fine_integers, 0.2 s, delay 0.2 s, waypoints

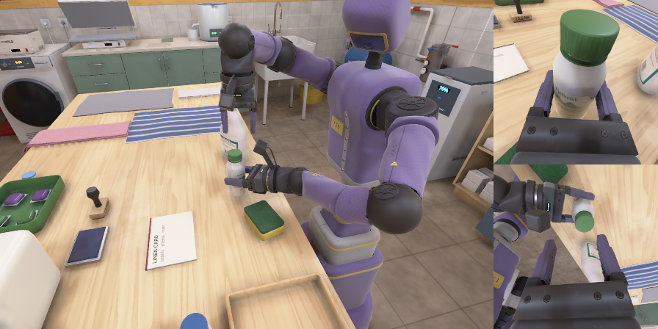R 406 60 230, 0 0 -100, 96 -27 0, 51. L 419 37 80, 79 -59 -18, -60 -80 0, 47. Camera 508 583 493, -18 -80 -57, -97 23 -1
40571,5954,22994,25005,18956,-39,5147,41905,3695,8029,20336,-6743,17022,4716

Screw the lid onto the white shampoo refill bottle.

39107,5082,26221,25034,18982,-72,5147,42025,1791,5539,20454,-6591,17039,3741
